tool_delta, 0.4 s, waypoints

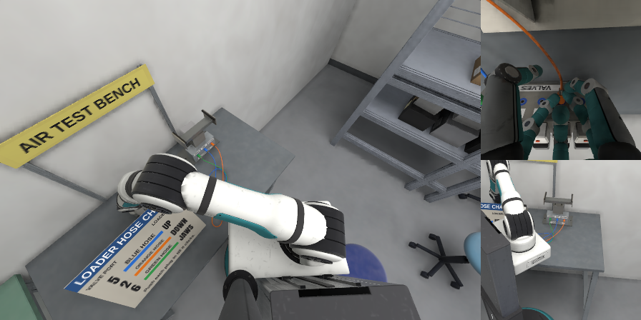R -460 884 240, -23 95 20, -97 -25 6, 46, tips 0 -59 146, 23 -8 147, 13 0 147, 12 -17 93, -8 -5 148. Base. Camera 1797, 0 87 48, 100 0 0

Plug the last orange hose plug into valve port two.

R501501501500500500485t500500500i498501499m491497496r500500501l511503494 B500500500
